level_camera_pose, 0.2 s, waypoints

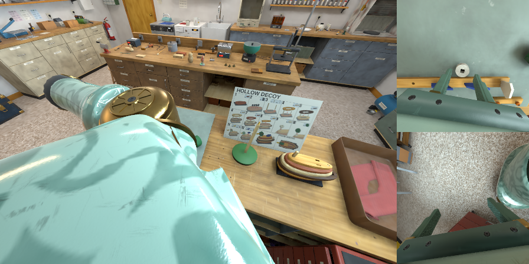R 104 747 -403, -25 89 -38, -25 31 92, 110. L -186 586 472, 0 100 0, 87 0 -49, 50. Base. Head 69 48. Camera 1482, 0 75 66, 100 0 0
R526687149475589462475531592110 L454646368500600500587500451050 B500500500 E500500

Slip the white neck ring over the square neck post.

L454647368500600500587500451050
